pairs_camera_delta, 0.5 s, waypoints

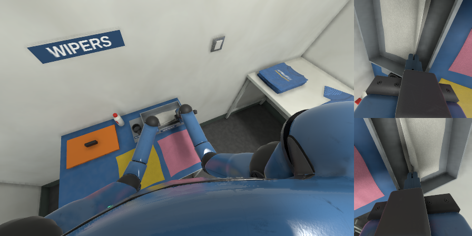R 14 1 965, -15 20 97, -37 -92 13, 2. L -168 69 923, -15 20 97, 37 92 -13, 3. Base. Head -16 58. Camera 853, 0 -53 -85

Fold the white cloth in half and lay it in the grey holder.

R: position x=+0 y=+0 z=+0 rotation rx=+0.0 ry=+0.1 rz=+0.1 grip=+22 | L: position x=+0 y=+0 z=+0 rotation rx=-0.1 ry=-0.1 rz=+0.0 grip=+19 | base forward=+0 left=+0 turn_left=+0.0 | head pan=+0.1 tilt=-0.1
